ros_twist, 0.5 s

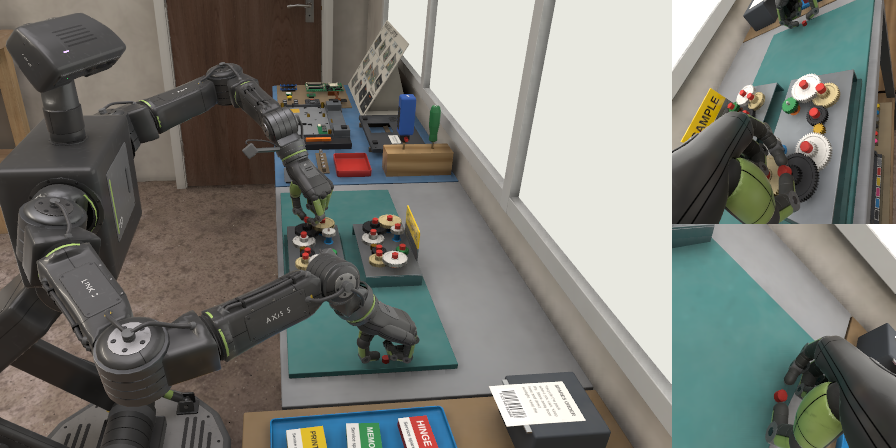R 578 -325 16, -1 0 -100, 99 17 -1, 11, tips 17 28 106, 17 66 108, 6 43 74, -10 40 66, -21 39 59. L 469 60 74, -1 0 -100, -65 76 0, 2, tips 18 -34 107, 20 -57 107, 7 -45 63, -10 -43 56, -22 -42 51. Base. Camera 401 -1081 715, 10 87 -49, 99 -10 2

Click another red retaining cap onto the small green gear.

right_twist: {linear: {x: -0.001, y: -0.001, z: -0.010}, angular: {x: 0.00, y: 0.00, z: 0.00}}
right_gripper: {position: 0.011}
right_thumb: {thumb_x: 0.000, thumb_y: 0.000, thumb_z: 0.000}
right_index: {index_x: 0.000, index_y: 0.000, index_z: 0.000}
right_middle: {middle_x: 0.000, middle_y: 0.000, middle_z: 0.000}
right_ring: {ring_x: 0.000, ring_y: 0.000, ring_z: 0.000}
right_little: {little_x: 0.000, little_y: 0.000, little_z: 0.000}
left_twist: {linear: {x: 0.001, y: 0.000, z: -0.010}, angular: {x: 0.00, y: 0.00, z: 0.00}}
left_gripper: {position: 0.000}
left_thumb: {thumb_x: 0.000, thumb_y: 0.000, thumb_z: 0.000}
left_index: {index_x: 0.000, index_y: 0.000, index_z: 0.000}
left_middle: {middle_x: 0.000, middle_y: 0.000, middle_z: 0.000}
left_ring: {ring_x: 0.000, ring_y: 0.000, ring_z: 0.000}
left_little: {little_x: 0.000, little_y: 0.000, little_z: 0.000}
cmd_vel: {linear: {x: 0.000, y: 0.000}, angular: {z: 0.000}}
